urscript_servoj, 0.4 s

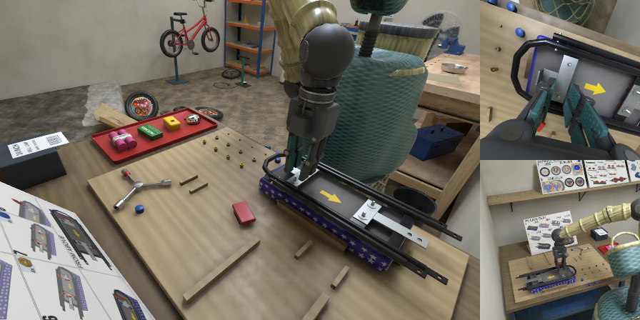R joints 149 1 53 101 -28 -63 57, 581 180 105, -1 0 -100, -9 100 0, 26. Torso joints 404. Camera 978 428 415, -55 -62 -56, -77 64 5
servoj([2.5988, 0.0179, 0.9213, 1.7576, -0.4881, -1.1041, 0.9890])
rq_move(196)
set_torso([0.404])

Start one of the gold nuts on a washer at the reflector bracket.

servoj([2.5554, 0.1267, 0.9980, 1.7703, -0.5958, -1.1951, 0.6667])
rq_move(204)
